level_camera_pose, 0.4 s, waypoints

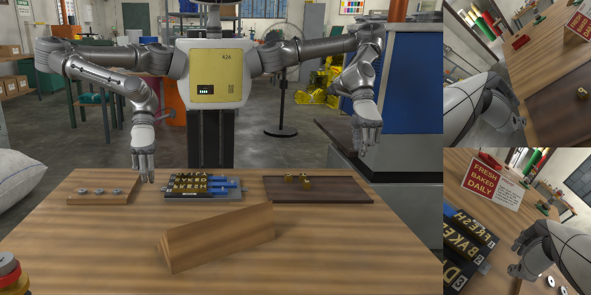R -212 413 901, -1 100 -2, 8 -2 -100, 28, tips 15 28 135, 26 73 136, 7 72 136, -11 43 71. L 418 346 948, -1 100 0, -6 0 100, 14, tips 15 -29 134, 16 -73 136, 7 -47 80, -11 -43 71. Base. Camera 478, 0 34 94, 100 0 0
R447603475499600498508498400028t500500500i500500500m500500500r500500500 L605587487499600500494500600014t500500500i500500500m500500500r500500500 B500500500

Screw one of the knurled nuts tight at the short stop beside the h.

R424606467500600498512498401028t500499500m500501500 L604586487500600500494500600014
